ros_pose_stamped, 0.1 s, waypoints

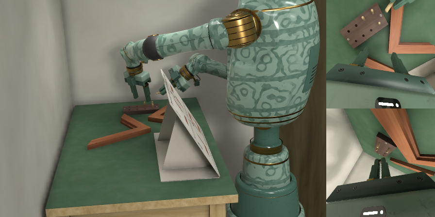R 495 -123 93, 76 24 -60, -62 53 -58, 6. L 539 -6 98, -6 -22 -97, -95 30 -1, 63. Base. Camera -422 1827 765, 40 -85 -33, -91 -41 -5
right_pose: {position: {x: 0.4948, y: -0.1232, z: 0.0927}, orientation: {x: -0.472, y: 0.760, z: -0.112, w: 0.434}}
right_gripper: {position: 0.0065}
left_pose: {position: {x: 0.5390, y: -0.0055, z: 0.0980}, orientation: {x: 0.588, y: -0.801, z: 0.072, w: 0.089}}
left_gripper: {position: 0.0633}
base: {forward: 0.0000, left: 0.0000, turn_left: 0.000}

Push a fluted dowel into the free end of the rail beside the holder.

right_pose: {position: {x: 0.4943, y: -0.1227, z: 0.0935}, orientation: {x: -0.472, y: 0.759, z: -0.112, w: 0.434}}
right_gripper: {position: 0.0002}
left_pose: {position: {x: 0.5391, y: -0.0054, z: 0.0983}, orientation: {x: 0.584, y: -0.804, z: 0.070, w: 0.088}}
base: {forward: -0.0386, left: -0.0382, turn_left: -0.090}
